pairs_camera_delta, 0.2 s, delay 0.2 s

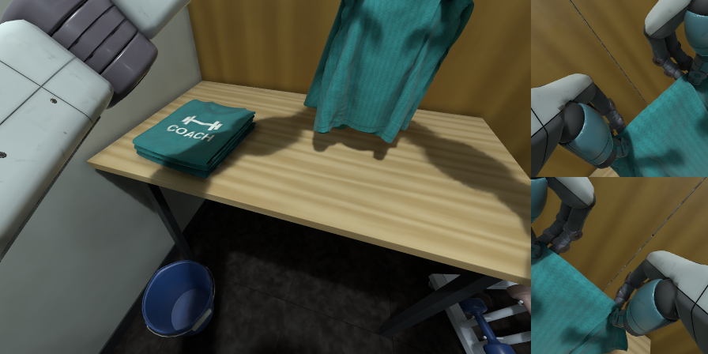R 361 -362 410, 9 58 81, 19 -81 56, 0, tips 24 54 153, 30 78 153, 6 65 156. L 212 -407 451, 9 57 81, -57 70 -43, 0, tips 22 -46 152, 30 -69 154, 6 -63 154. Base. Head -3 44. Camera 430, 0 -72 -70

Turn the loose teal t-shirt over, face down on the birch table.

R: position x=-14 y=-23 z=-11 rotation rx=+2.7 ry=+0.9 rz=-1.0 thumb thumb_x=-1 thumb_y=+17 thumb_z=-7 index index_x=+0 index_y=-5 index_z=-1 middle middle_x=+1 middle_y=-11 middle_z=-5 | L: position x=-14 y=-24 z=-12 rotation rx=+2.7 ry=+0.6 rz=-0.6 thumb thumb_x=+1 thumb_y=-16 thumb_z=-6 index index_x=-1 index_y=+9 index_z=-3 middle middle_x=+1 middle_y=+6 middle_z=-4 | base forward=+0 left=+0 turn_left=+0.0
